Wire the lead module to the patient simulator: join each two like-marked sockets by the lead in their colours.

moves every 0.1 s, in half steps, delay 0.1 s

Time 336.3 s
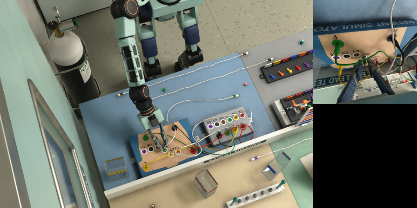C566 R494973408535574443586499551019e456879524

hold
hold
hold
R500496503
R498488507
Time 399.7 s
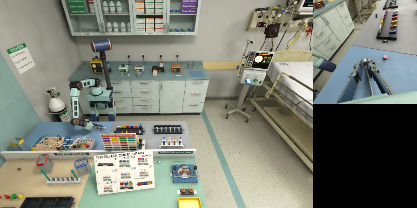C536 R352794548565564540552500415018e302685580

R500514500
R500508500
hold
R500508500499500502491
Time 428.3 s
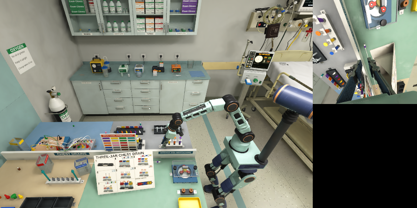C536 R510746445476597501503502400023e610649450

R464594489500500469500
R470594495502500475500
R473592497501500479500
R479586499500500488500
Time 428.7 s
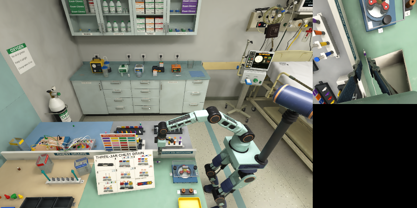C536 R503767443497600502503502400023e590673448

R483580501502500494500
R489564502
R493550500
R496532500499500502500
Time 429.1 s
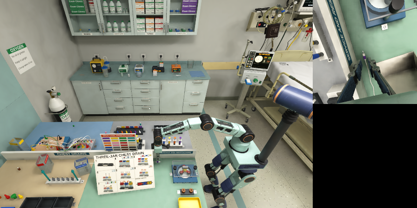C536 R501782443500600503503503400023e584685448

R498518499
hold
R500500500
hold
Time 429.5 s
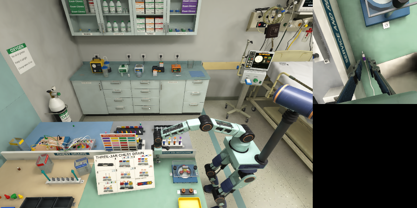C536 R501784443500600502503502400023e584686448

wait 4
R499498502
hold
hold
hold
R500510500500500500495
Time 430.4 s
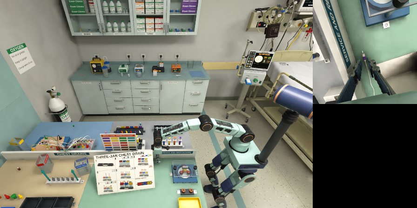C536 R501784444500600502503502400023e584686448

R501520503
R500532504
R500540504
R500540504
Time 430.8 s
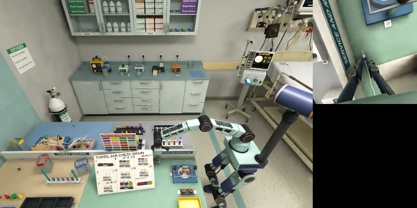C536 R501788444500600502503502400018e583688449

R499530502
R500522500
R500514500
R500508500
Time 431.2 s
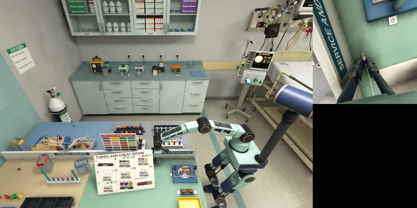C536 R500795444500600502503502400018e582691449

R500506500500500500482
hold
hold
hold
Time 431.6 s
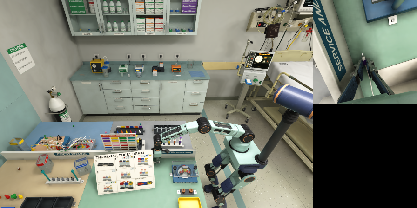C536 R500796444500600502503502400010e582692449

hold
hold
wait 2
R500500504
R500492504
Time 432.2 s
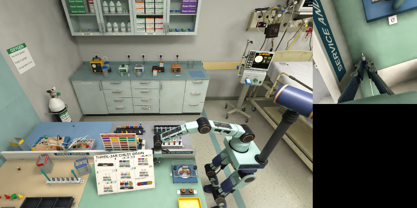C536 R500796444500600502503502400010e582692449

R499476502
R500460500
R500442500501500503500
R500428500500500504500
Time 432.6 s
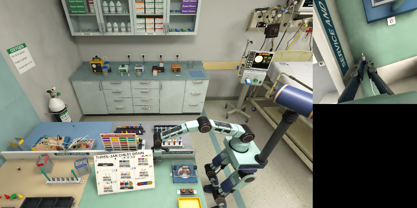C536 R500791445500600502503502400009e582689449

R498412499499500509500
R498404499500500512500
R498398499500500519500
R497394501499500523500
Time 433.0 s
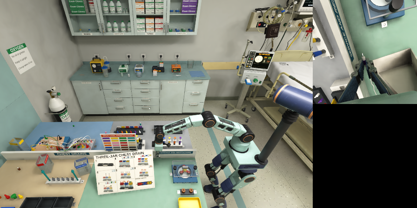C536 R500773444493600502503502400009e589675449

R497392501499500528500
R496396500499500532500
R497396498497500534500
R498394499499500535500
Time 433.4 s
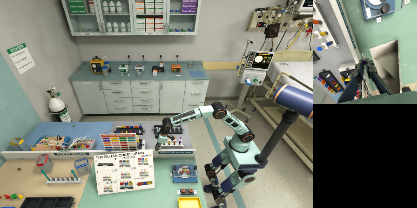C536 R499746445468595501503502400010e607652450

R497396501499500535500
R496396500498500537500
R494398501498500537500
R494398501499500535500
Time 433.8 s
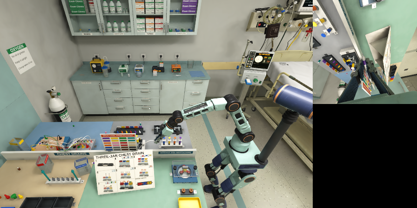C536 R498723444443582500502501400010e624640450

R494398501499500535500
R494398498499500535500
R494398498498500537500
R493400500499500535500
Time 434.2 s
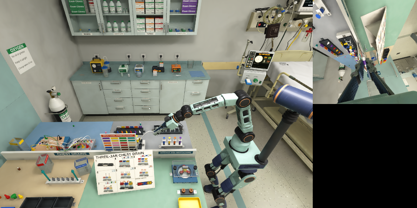C536 R497703445426567499502501400010e634635451

R493400500500498533500
R490398501499500532500
R490398501499500528500
R488396500499500523500
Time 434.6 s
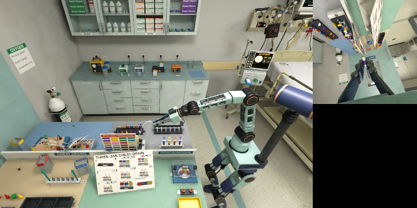C536 R495678445410543498502500400010e645631451

R488396500498500518500
R489396502499500513500
R489396502500500507500
R491396499501500506500
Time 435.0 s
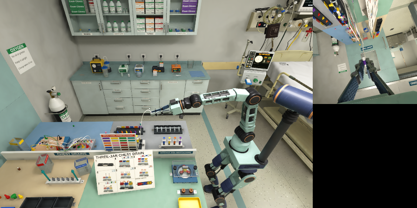C536 R493658445406533498502500400010e647631452

R493396500
R496394500
R503394502
R511400505
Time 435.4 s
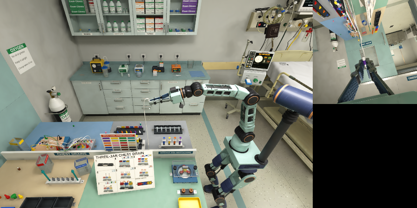C536 R492635445405531498502500400010e644632452

R525406509
R536418514
R549430517
R555446518
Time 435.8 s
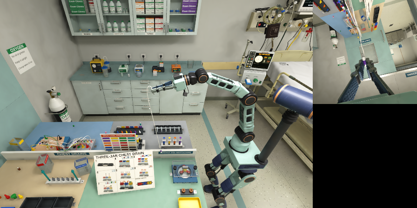C536 R497614446405531498502500400010e641633452

R554460520
R548472518
R533482511
R519490507
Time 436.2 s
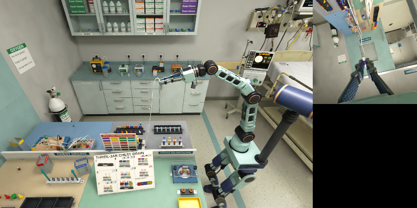C536 R508605451405531498502500400010e649631454

R508496503
R503500502
hold
hold
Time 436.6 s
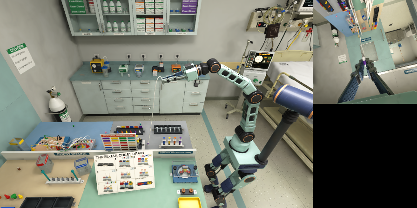C536 R511603451405531498502500400010e651630454

hold
hold
B500499500
B499497500
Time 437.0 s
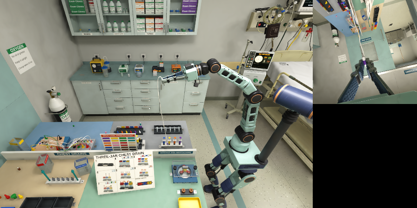C536 R511603451405531498502500400010e651630454

B499495501
B498493502
B497491502
B497489502
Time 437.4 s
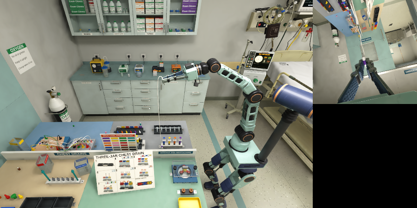C536 R511603453405531498502500400010e651630456

B497488503
B496486504
B495484504
B495483504
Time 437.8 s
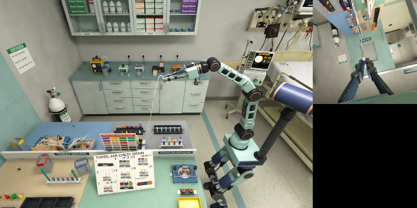C536 R513604457405531497503500400010e653630461

B495481504
B494480504
B493478505
B493476506
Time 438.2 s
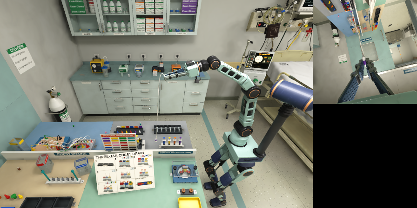C536 R515604464405531496505500400010e656630471

B493475506
B493473506
B492472506
B491470507
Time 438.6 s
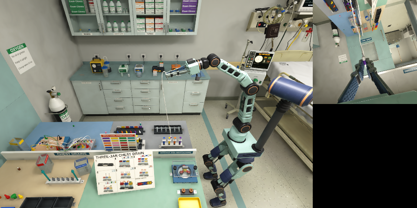C536 R518603471405531494506500400010e658630480

B491470507
B491468507
B491467508
B491467508
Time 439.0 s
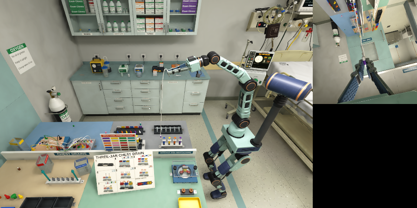C536 R521603483405531492509500400010e661630496

B490465508
B490464508
B489463508
B489462509
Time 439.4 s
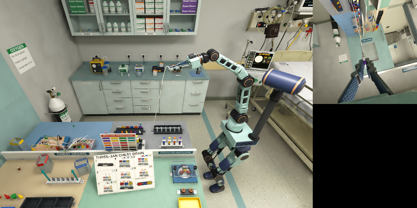C536 R525603495405531489511500401010e664630512

B489462509
B489462509
B489461509
B489460509
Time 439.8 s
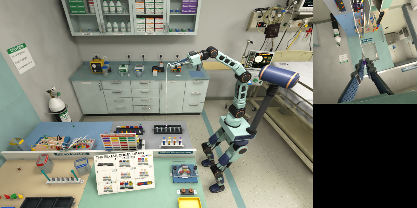C536 R528603506406531487514500401010e667630524

B489460509
B489461509
B489460509
B489460509
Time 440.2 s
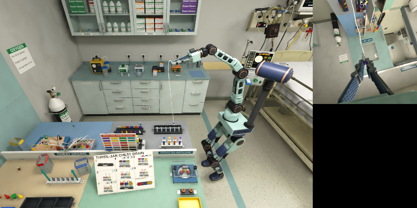C536 R531603521406531484517500401010e670630546

B488459510
B488459510
B489460509
B489460509
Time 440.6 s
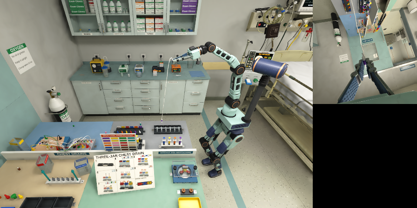C536 R534603535407531481520500402010e672630564

R498500499 B489460509
B489460509
B489461509
B489462509
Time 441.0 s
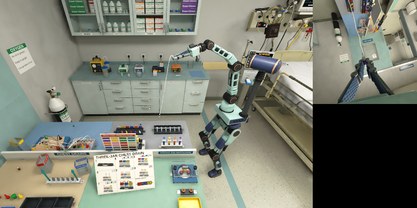C536 R536603547407531479522500402010e673630577

B489463509
B489464508
B490464508
B490464508
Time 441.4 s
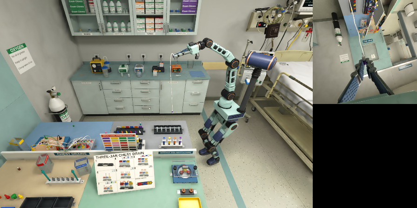C536 R538603560408531477525500403010e674630594

B490465508
B491467508
B491468508
B491469507
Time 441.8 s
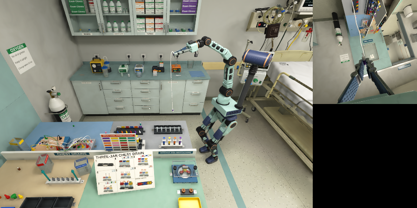C536 R539603572408531474527500404010e674630609

B491470506
B492471506
B492473507
B493474507
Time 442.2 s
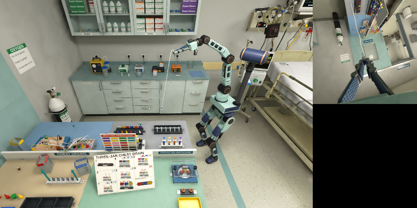C536 R540603583409531473529500404010e675630623

B493476506
B494478505
B494479504
B494480504
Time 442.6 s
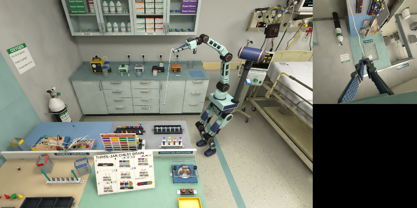C536 R541603591409531471531500405010e674630633

B494482504
B495484504
B496485504
B497487503
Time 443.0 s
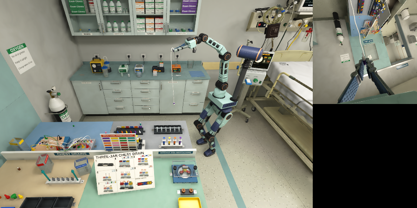C536 R542603598410531469532500405010e674630643

B497489502
B497490502
B498492502
B498494502
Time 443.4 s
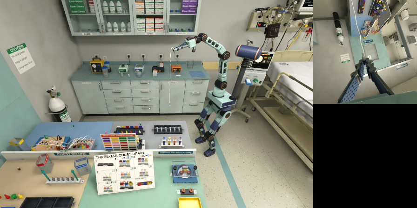C536 R542603601410531469533500406010e674630647

B499496501
hold
hold
hold
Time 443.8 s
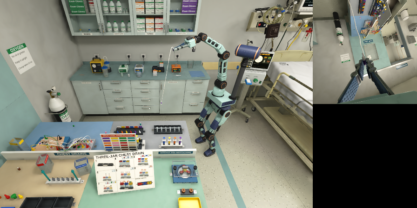C536 R542603603410531469533500406010e674630649

hold
hold
hold
hold
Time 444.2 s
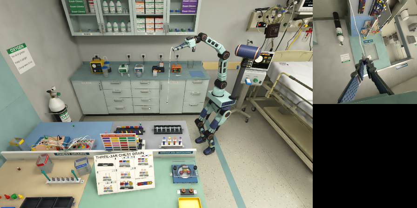C536 R542603603410531469533500406010e674630648

hold
B502499500
B505497501
B508494501
